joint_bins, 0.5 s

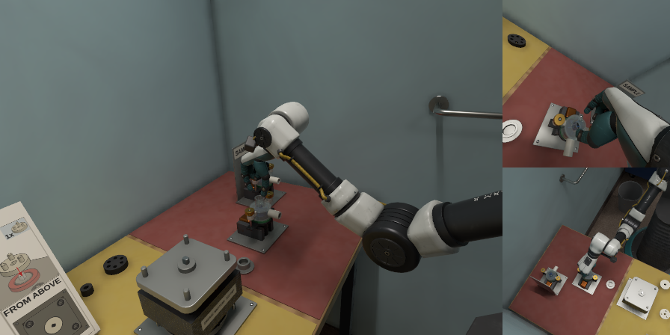R joints 49 11 85 3 -92 8, 634 -326 154, 0 -1 -100, 98 -22 0, 20, tips 14 22 125, 15 72 125, 7 43 74, -10 40 66, -22 39 59. Torso joints 285. Base. Camera 232 261 526, 53 -75 -40, -83 -55 -7

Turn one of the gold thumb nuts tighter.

131 165 109 207 139 63 55 128 128 128 128 128 128 128 128 128 128 128 128 128 128 128 128 128 128 128
